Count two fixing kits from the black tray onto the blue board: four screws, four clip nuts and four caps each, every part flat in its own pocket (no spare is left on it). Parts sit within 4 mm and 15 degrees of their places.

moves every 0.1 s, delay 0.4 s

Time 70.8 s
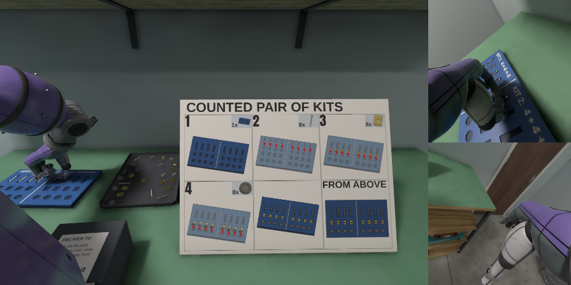C526 R604534191512598512569483570096t515488623i521606624m504606625r487607622e555533113 L385591367497600500600503499000t518462606i520449608m507455565r489458557e405505302 E545527

Lt500502500i500498500
Lt500503500i500497500
Lt500506500i499491500m500501503r500501502
Lt499510500i498487500m500501505r500501505
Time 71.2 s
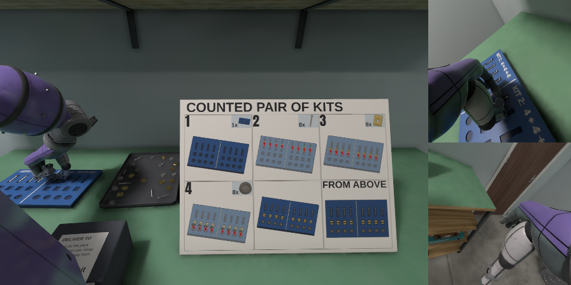C526 R604534191512598512569483570096t515488623i521606624m504606625r487607622e555533113 L385591367497600500600503499000t518462606i520449608m507455565r489458557e405505302 E545527

Lt499507500m500500506r501502506
Lt500503500m500500506r501501505
Lr500500504
Lm500500503r500500502
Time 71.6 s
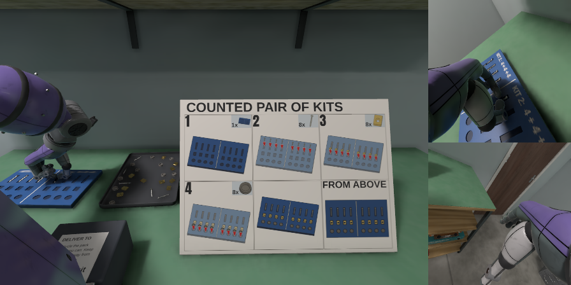C526 R604534191512598512569483570096t515488623i521606624m504606625r487607622e555533113 L385591367497600500600503499008t517471606i518438608m507457568r489459561e405505302 E545527

hold
L500497500r500500501
L500493499
L503490500500504500500
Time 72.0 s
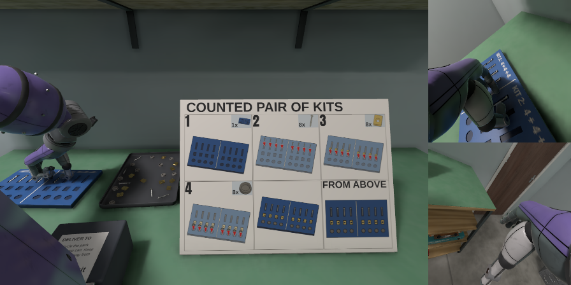C526 R604534191512598512569483570096t515488623i521606624m504606625r487607622e555533113 L385591367497600500600503499011t518472606i518434608m507456574r490460565e405505302 E545527

L508488500500511500500
L516488501500521499500
L523489501500531498500
L528492501499537498500
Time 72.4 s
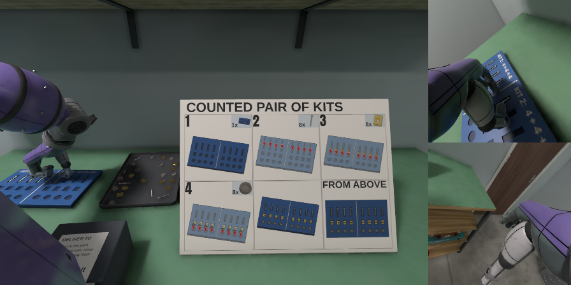C526 R604534191512598512569483570096t515488623i521606624m504606625r487607622e555533113 L385588367497600500600503496011t518472606i518434608m507456574r490460566e406503301 E545527

L530494501499539498500
L530496501499539498500
L529498501499539498500
L529499501498539498500
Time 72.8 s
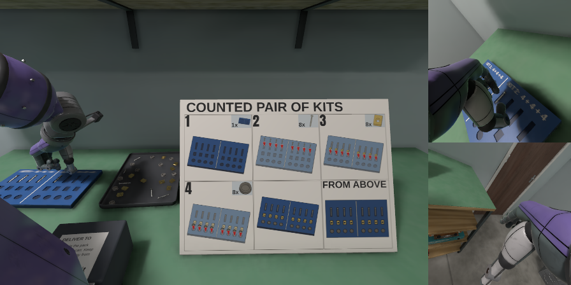C526 R604534191512598512569483570096t515488623i521606624m504606625r487607622e555533113 L395584367498600500590502456011t518472606i518434608m507456574r490460566e404496293 E545527

L530499502498540498500
L529500502498540498500
L529500502498539499500
L530502502498540499500
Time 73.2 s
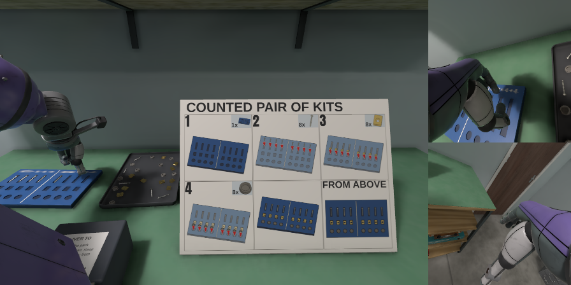C526 R604534191512598512569483570096t515488623i521606624m504606625r487607622e555533113 L409583368500600498543498410011t518472606i518434608m507456574r490460566e402494286 E545527

L531504502498540500500
L526506502499535500500
L519507501499525500500
L512506500499515500500
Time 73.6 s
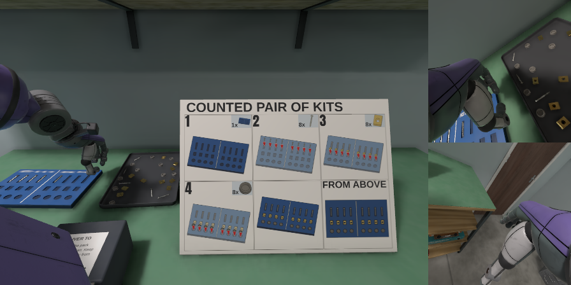C526 R604534191512598512569483570096t515488623i521606624m504606625r487607622e555533113 L420583368499600495493495400011t518472606i518434608m507456574r490460566e397498284 E545527

hold
L500501500500502500500
hold
L500500500
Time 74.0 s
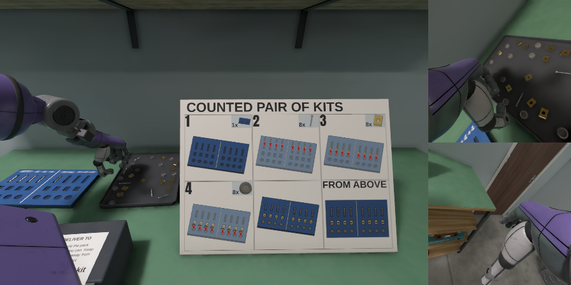C526 R604534191512598512569483570096t515488623i521606624m504606625r487607622e555533113 L429585368497600494455493411011t518472606i518434608m507456574r490460566e392510286 E545527

hold
L505505497500506500500t500503500i500498499
L513516491500517500500
L515520490500519500500
L509518495500511500500
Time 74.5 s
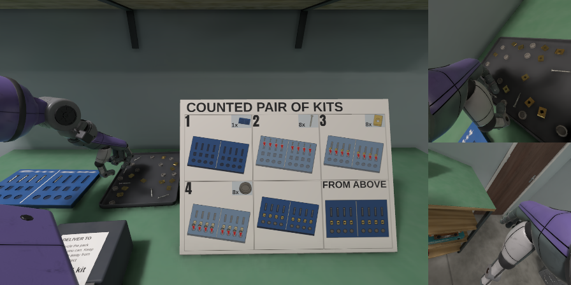C526 R604534191512598512569483570096t515488623i521606624m504606625r487607622e555533113 L429585368497600494454493412011t518472606i518434608m507456574r490460566e392511286 E545527

L502511499
hold
hold
hold
